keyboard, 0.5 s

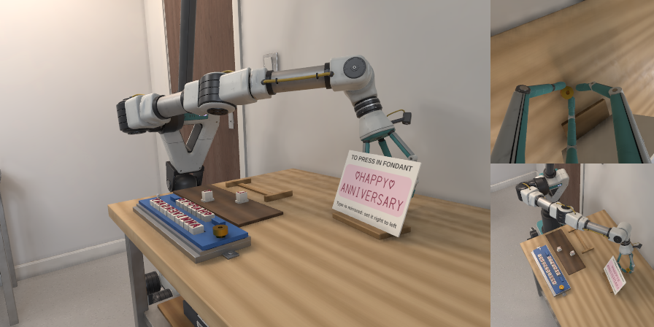R 343 232 740, 25 90 -36, -46 -22 -86, 26, tips 0 -22 199, 12 8 198, -18 9 198. Camera 268, -1 19 98, 100 4 0

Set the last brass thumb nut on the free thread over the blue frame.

> r3 w2 x16 thumb 0 2 -1 index -1 -2 0 middle 2 0 0
